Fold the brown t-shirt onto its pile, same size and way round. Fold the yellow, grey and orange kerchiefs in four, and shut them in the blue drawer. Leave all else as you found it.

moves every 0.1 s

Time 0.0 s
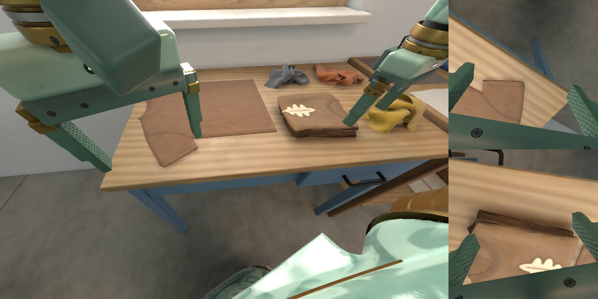C552 R580556315500600499412500452110e632535276 L476541278500600500412500452110e413495246 E472552

R500499499 L500499499
E490497
E465491
R500500500 L500500500 E431482
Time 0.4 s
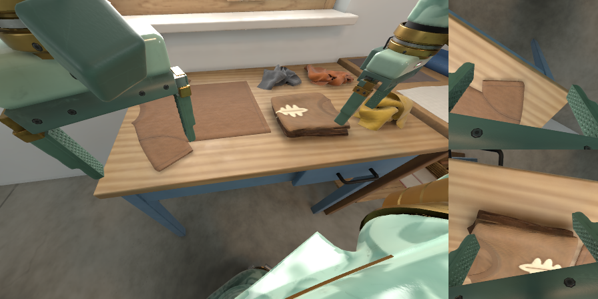C551 R573556320500600499416500446110e628535285 L472542276500600500416500446110e411495239 E468551

E402475
E388471
E396473
E422479
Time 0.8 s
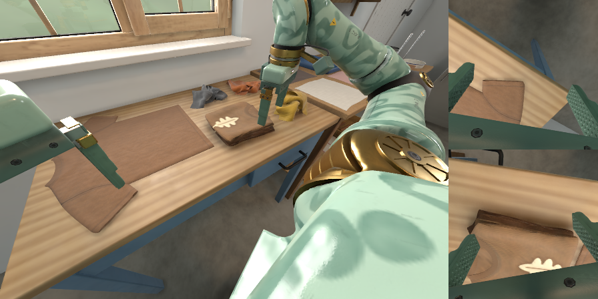C544 R527559341501600500447500415110e591538332 L454544258500600500447500415110e415498198 E443545

hold
hold
hold
hold
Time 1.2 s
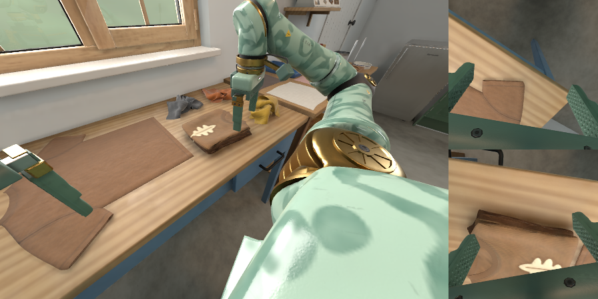C543 R515560343501600500456500410110e579539340 L451545252500600500456500410110e418499189 E437543

hold
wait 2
E508498
E529493
E560484
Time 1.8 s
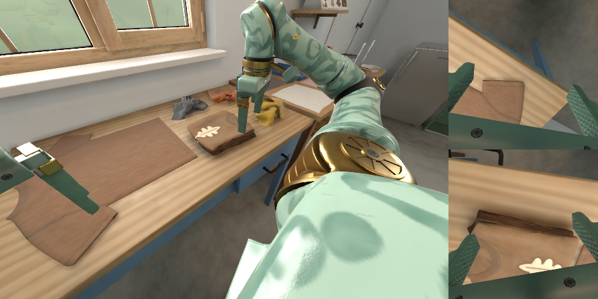C542 R521560341501600500451500413110e586539336 L453546255500600500451500413110e416499194 E440542

E594475
E623466
E642461
E647460
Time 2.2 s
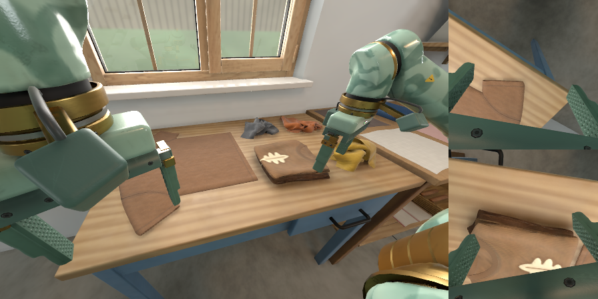C534 R575564316500600499415500448110e629542280 L473549273500600500415500447110e412503238 E469534

E639462
E619468
E587476
hold
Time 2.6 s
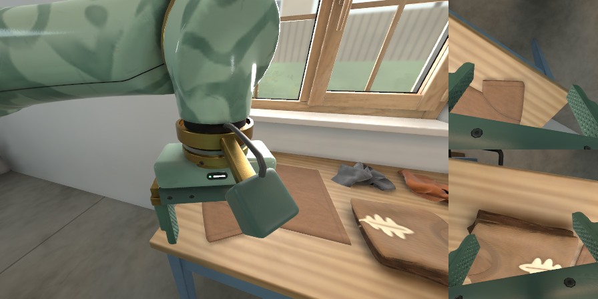C527 R608567274500600499400500490110e640546217 L498552280500600500401500490110e427506275 E495527

hold
hold
hold
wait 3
B500500498
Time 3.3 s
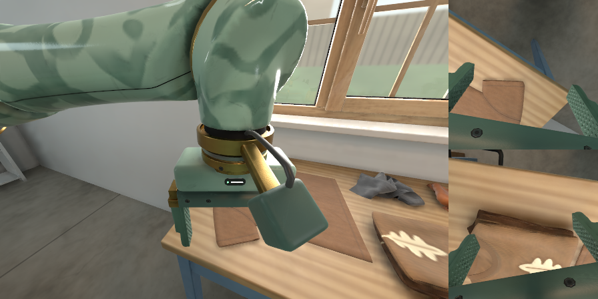C526 R612567265500600499400500498110e639546206 L502553280500600500400500498110e431506281 E500526

B500500489
B500500473
B500500456
B500500443
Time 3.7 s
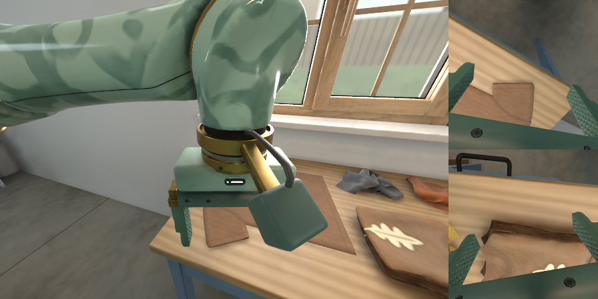C526 R612567265500600499400500498110e640546206 L502553280500600500400500498110e431506281 E500526

B500500434
B500500430
B500500430
B500500436
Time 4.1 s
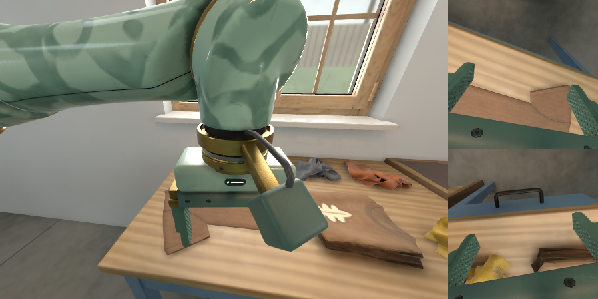C526 R612567265500600499400500498110e639546206 L502553280500600500400500498110e431506281 E500526

B500500448
B500500461
B500500478
hold
